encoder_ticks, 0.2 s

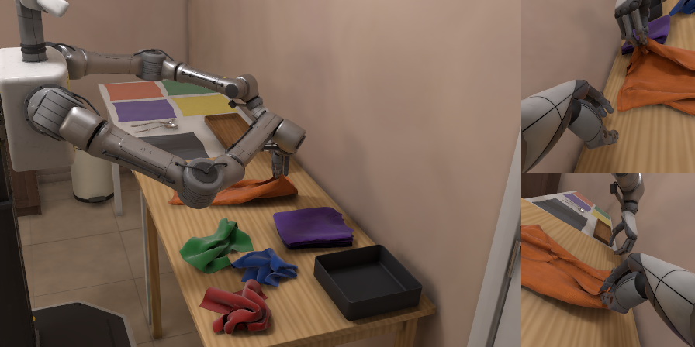R joints 54 39 -39 81 86 -66 -35, 739 -138 891, 4 12 -99, 31 94 13, 0, tips 18 46 132, 25 62 135, 6 62 135, -11 57 132. L joints 71 38 -70 71 86 -47 -8, 797 101 877, 0 0 -100, -61 79 0, 35, tips 15 -26 134, 25 -76 136, 6 -78 135, -11 -78 132. Torso joints 700. Base. Camera 19 -1720 1747, 35 83 -44, 93 -37 4
2659,2488,1610,2973,3023,1298,1653,0,18,46,132,25,62,135,6,62,135,-11,57,132,2861,2476,1250,2857,3028,1514,1952,35,15,-26,134,25,-76,136,6,-78,135,-11,-78,132,700,0,0,2048

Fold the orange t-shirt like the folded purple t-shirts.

2653,2487,1625,2942,3045,1304,1606,0,18,55,128,23,53,132,6,58,133,-11,58,132,2864,2459,1252,2827,3032,1514,1936,36,15,-24,135,25,-77,135,6,-77,136,-11,-78,132,700,0,0,2048
